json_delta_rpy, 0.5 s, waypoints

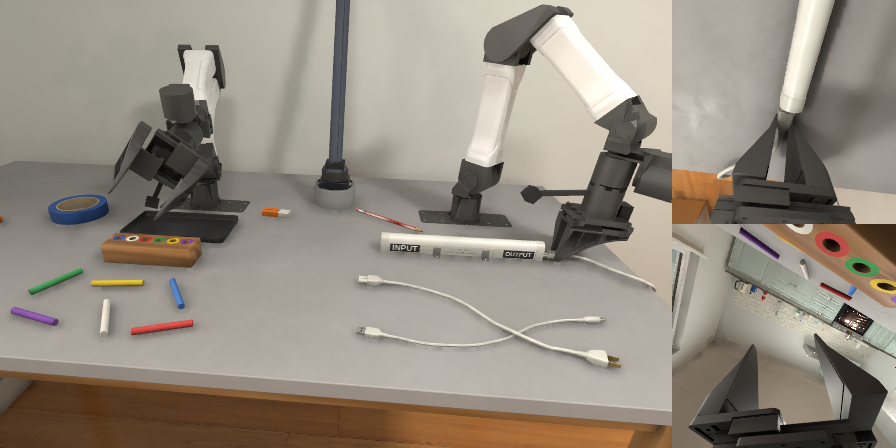R 349 -296 124, 98 3 -19, -14 78 -61, 75. L 232 437 13, 1 -8 -100, -100 1 -1, 16. Camera 960 76 388, -90 -7 -42, -8 100 2

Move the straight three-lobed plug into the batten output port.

{"right": {"position": {"x": 0.0, "y": -0.1, "z": 0.0}}, "left": {"position": {"x": -1.0, "y": -3.1, "z": -0.7}, "rotation": {"roll": -0.2, "pitch": 0.1, "yaw": -0.2}, "grip": 0.08}}
